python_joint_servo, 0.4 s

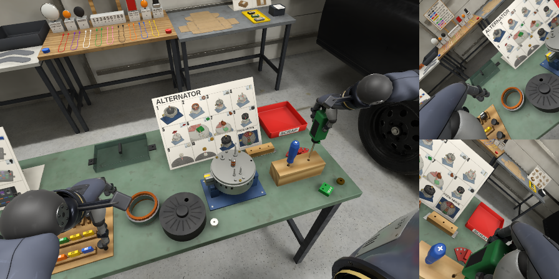R joints 84 71 -89 134 49 -81 81, 457 -276 259, 0 0 -100, 97 -25 0, 36, tips 16 22 124, 21 72 125, 5 72 125, -13 69 121, -28 68 109. L joints 108 92 -101 116 90 -60 5, 462 400 321, 0 0 -100, -94 34 0, 96, tips 15 12 123, 23 -106 124, 6 -106 125, -10 -40 66, -21 -39 60. Torso joints 839. Base. Camera 119 317 804, 62 -33 -71, -51 -86 -4
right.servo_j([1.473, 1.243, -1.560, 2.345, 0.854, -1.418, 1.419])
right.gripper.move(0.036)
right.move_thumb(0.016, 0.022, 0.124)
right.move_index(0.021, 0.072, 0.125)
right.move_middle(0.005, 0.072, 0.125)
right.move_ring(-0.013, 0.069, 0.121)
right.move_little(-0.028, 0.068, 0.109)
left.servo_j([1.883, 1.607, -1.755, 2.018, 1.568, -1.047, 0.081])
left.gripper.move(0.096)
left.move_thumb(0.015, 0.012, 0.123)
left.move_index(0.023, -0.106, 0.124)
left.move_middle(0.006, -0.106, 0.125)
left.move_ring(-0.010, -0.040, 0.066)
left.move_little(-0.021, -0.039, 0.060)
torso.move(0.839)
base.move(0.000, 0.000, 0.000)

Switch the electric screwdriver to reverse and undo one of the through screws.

right.servo_j([1.568, 1.245, -1.548, 2.347, 0.952, -1.458, 1.386])
right.gripper.move(0.021)
right.move_thumb(0.016, 0.061, 0.108)
right.move_index(0.020, 0.049, 0.118)
right.move_middle(0.004, 0.059, 0.121)
right.move_ring(-0.011, 0.062, 0.119)
left.servo_j([1.886, 1.607, -1.752, 2.018, 1.570, -1.052, 0.081])
left.move_little(-0.021, -0.038, 0.060)
torso.move(0.837)
